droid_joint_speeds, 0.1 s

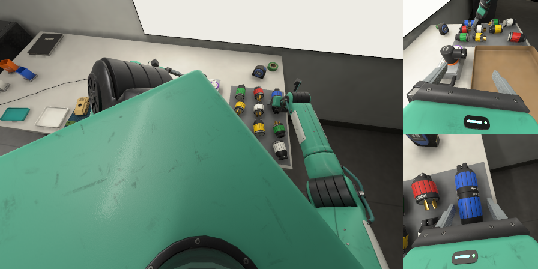R joints 55 -16 -71 40 -138 49 8, 682 251 21, 36 39 -85, 74 -67 0, 78. L joints -36 14 61 111 98 -83 91, 263 542 123, 77 -45 -46, -59 -77 -23, 110. Torso joints 728. Camera 84 54 694, 21 35 -91, 85 -52 0

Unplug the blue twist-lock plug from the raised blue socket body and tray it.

[0.00, 0.00, 0.00, 0.00, 0.01, 0.00, -0.01, 0.65, 0.00, 0.00, 0.00, 0.00, 0.00, 0.00, 0.00, 0.00, 0.000]
